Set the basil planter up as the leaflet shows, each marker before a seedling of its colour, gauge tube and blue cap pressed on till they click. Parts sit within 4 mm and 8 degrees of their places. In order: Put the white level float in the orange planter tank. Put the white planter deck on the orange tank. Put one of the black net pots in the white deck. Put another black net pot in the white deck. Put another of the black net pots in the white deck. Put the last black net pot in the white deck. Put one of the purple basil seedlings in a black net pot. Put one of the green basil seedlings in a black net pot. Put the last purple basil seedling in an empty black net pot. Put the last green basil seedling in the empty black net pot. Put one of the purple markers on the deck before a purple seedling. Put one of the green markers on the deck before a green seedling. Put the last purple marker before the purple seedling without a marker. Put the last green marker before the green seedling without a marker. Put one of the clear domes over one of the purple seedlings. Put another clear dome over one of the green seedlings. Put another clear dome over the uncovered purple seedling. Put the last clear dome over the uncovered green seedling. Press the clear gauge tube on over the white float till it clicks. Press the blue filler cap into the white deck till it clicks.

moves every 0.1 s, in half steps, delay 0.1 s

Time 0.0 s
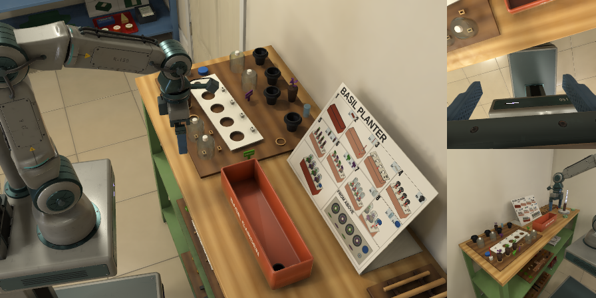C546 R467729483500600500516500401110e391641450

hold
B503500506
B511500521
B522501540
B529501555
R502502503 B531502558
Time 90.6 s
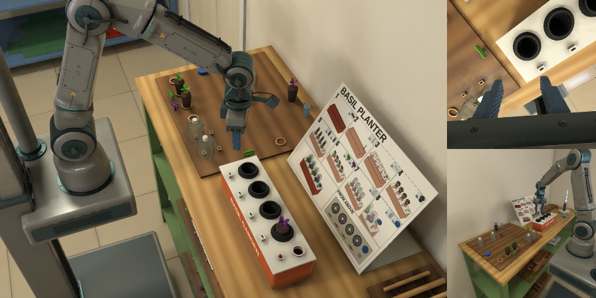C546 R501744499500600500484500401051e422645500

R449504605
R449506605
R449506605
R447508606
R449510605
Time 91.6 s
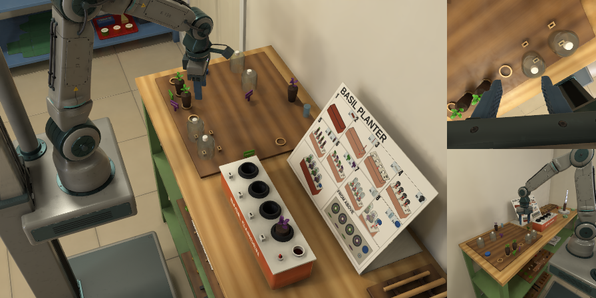C546 R475750554500600499484499401053e416645511

R451534599
R454542593
R466546570
R481542543
R491526517
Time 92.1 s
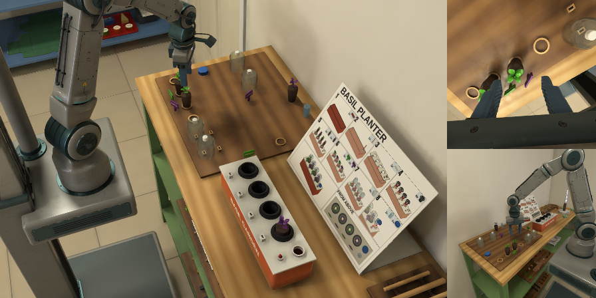C546 R464759577500600499484499401053e421649523

R496510505
hold
hold
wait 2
R502498499
hold
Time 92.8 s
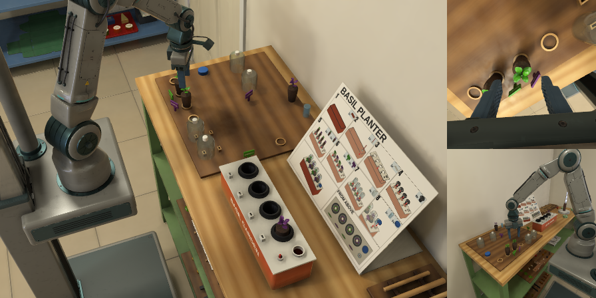C546 R463762578500600500484500401053e421650524

R502500499
hold
hold
R499526498
R497550499
R497560499e515518531
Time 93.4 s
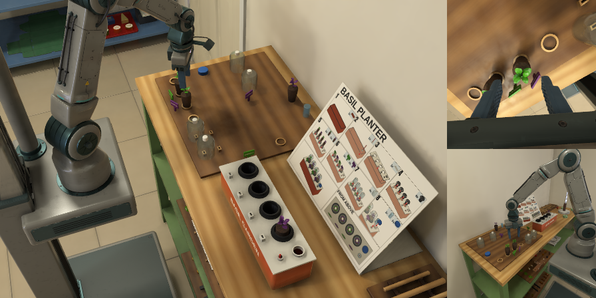C546 R463765578500600500484500401053e423651526

R500554500
R499544498
R500532500
R500516500
hold
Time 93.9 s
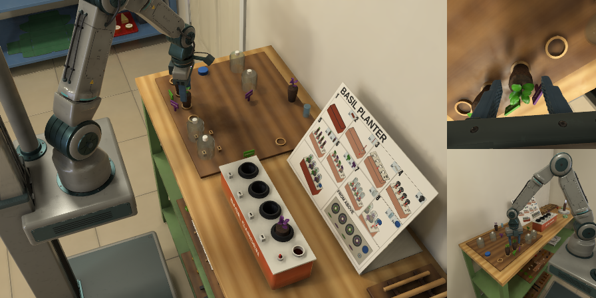C546 R463777578500600500484500401053e426655531

R500500500
R500500500500500500477
hold
hold
R500500500500500500497
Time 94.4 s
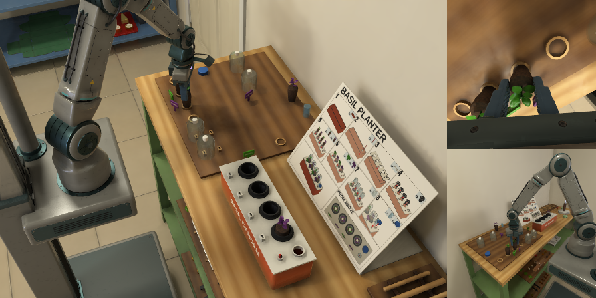C546 R463777578500600500484500401032e426655531

R502496499
R502474496
R505448493
R514426471
R526418448
R537426428
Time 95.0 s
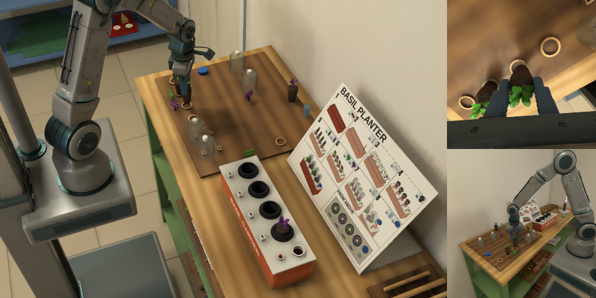C546 R465766574500600500484500401032e421649522

R542438416
R545450410500500500500
R548456406
R549464403
R550468402
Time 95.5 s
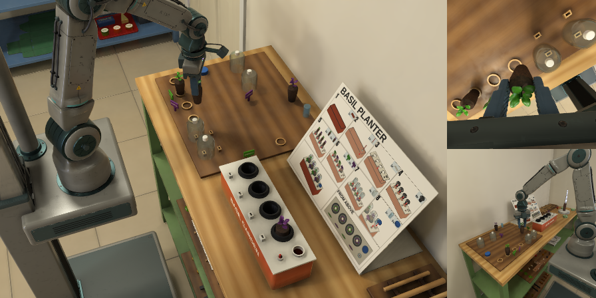C546 R476751551500600500484500401032e416645508

R550474402
R549476401
R549480401
R551482400
R551484400
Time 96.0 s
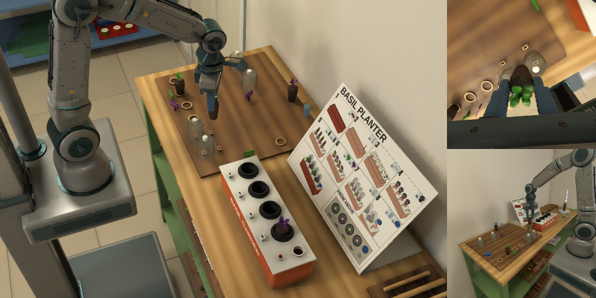C546 R489744525500600500484500401032e416644502

R550488398
R550490398
R553492399
R553494399
R552498397
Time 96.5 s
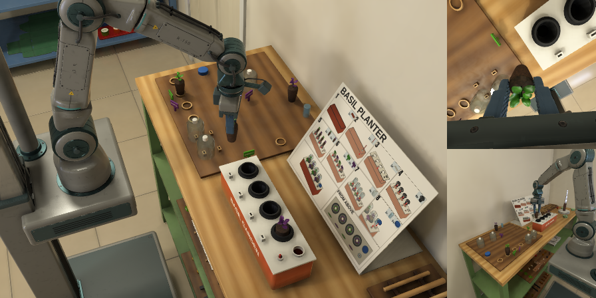C546 R502742498500600500484500401032e424646499

R550502398
R550504398
R551508400
R551512400
R549522401
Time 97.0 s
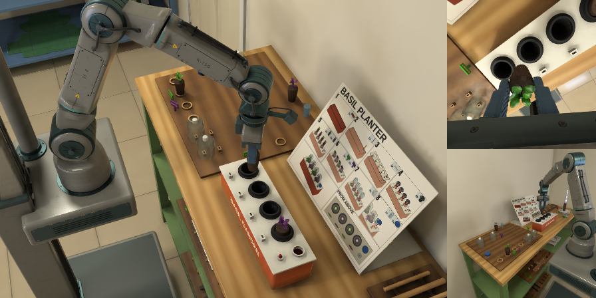C546 R515742471500600500484500401032e439652493

R546530407
R531540434
R519540464
R506526487
hold
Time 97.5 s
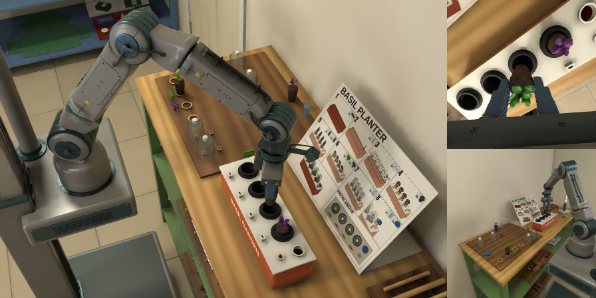C546 R524751454500600500484500401032e450659487

hold
hold
hold
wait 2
R499500503
hold
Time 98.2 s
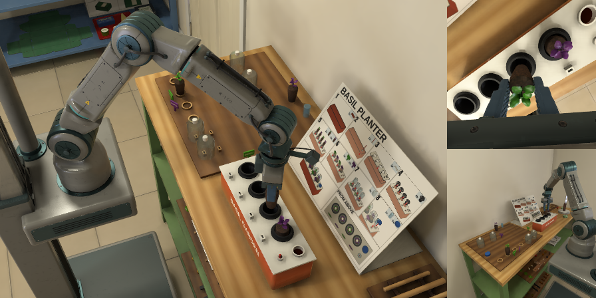C546 R524751454500600500484500401032e450659487

hold
hold
R500520500
R497540499501500502500
R499548498
